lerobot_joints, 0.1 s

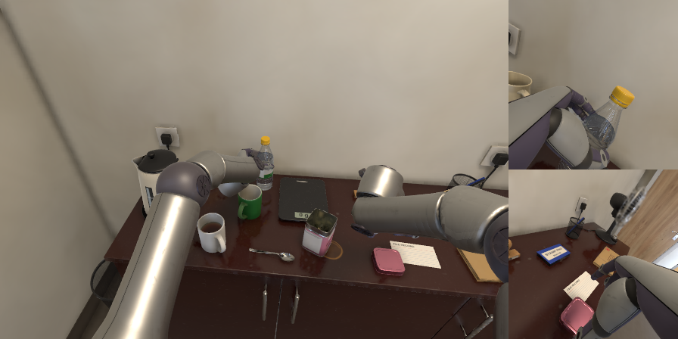R joints -21 50 96 -73 59 137, 633 -148 133, 12 5 -99, 45 -89 2, 65, tips 17 -9 137, 28 111 138, 6 36 99, -11 31 88. L joints 4 61 65 25 -19 30, 824 282 122, 73 -51 -46, -57 -82 -1, 56, tips 16 -14 137, 26 -86 138, 5 -87 137, -15 -84 134. Camera 51 30 726, 73 27 -62, 35 -94 0
{"right_j1.pos": -20.7, "right_j2.pos": 49.6, "right_j3.pos": 95.6, "right_j4.pos": -73.1, "right_j5.pos": 59.2, "right_j6.pos": 136.7, "right_grip.pos": 62, "right_thumb_x.pos": 16.9, "right_thumb_y.pos": -8.8, "right_thumb_z.pos": 136.8, "right_index_x.pos": 28.0, "right_index_y.pos": 110.6, "right_index_z.pos": 138.2, "right_middle_x.pos": 5.5, "right_middle_y.pos": 35.9, "right_middle_z.pos": 98.6, "right_ring_x.pos": -10.9, "right_ring_y.pos": 30.6, "right_ring_z.pos": 88.2, "left_j1.pos": 4.1, "left_j2.pos": 61.2, "left_j3.pos": 64.9, "left_j4.pos": 24.8, "left_j5.pos": -19.4, "left_j6.pos": 30.4, "left_grip.pos": 53, "left_thumb_x.pos": 15.9, "left_thumb_y.pos": -14.4, "left_thumb_z.pos": 137.0, "left_index_x.pos": 25.6, "left_index_y.pos": -86.1, "left_index_z.pos": 138.2, "left_middle_x.pos": 5.5, "left_middle_y.pos": -86.7, "left_middle_z.pos": 137.2, "left_ring_x.pos": -14.7, "left_ring_y.pos": -83.6, "left_ring_z.pos": 133.7}

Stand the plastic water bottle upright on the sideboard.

{"right_j1.pos": -20.0, "right_j2.pos": 50.7, "right_j3.pos": 96.0, "right_j4.pos": -73.2, "right_j5.pos": 60.0, "right_j6.pos": 140.7, "right_grip.pos": 62, "right_thumb_x.pos": 17.0, "right_thumb_y.pos": -8.7, "right_thumb_z.pos": 136.8, "right_index_x.pos": 27.7, "right_index_y.pos": 110.2, "right_index_z.pos": 138.2, "right_middle_x.pos": 5.5, "right_middle_y.pos": 36.0, "right_middle_z.pos": 97.9, "right_ring_x.pos": -10.9, "right_ring_y.pos": 31.1, "right_ring_z.pos": 88.2, "left_j1.pos": 4.2, "left_j2.pos": 61.2, "left_j3.pos": 64.9, "left_j4.pos": 24.9, "left_j5.pos": -19.3, "left_j6.pos": 30.4, "left_grip.pos": 54, "left_thumb_x.pos": 16.0, "left_thumb_y.pos": -14.4, "left_thumb_z.pos": 136.9, "left_index_x.pos": 25.6, "left_index_y.pos": -87.3, "left_index_z.pos": 138.0, "left_middle_x.pos": 5.5, "left_middle_y.pos": -88.0, "left_middle_z.pos": 137.2, "left_ring_x.pos": -14.7, "left_ring_y.pos": -86.6, "left_ring_z.pos": 133.7}
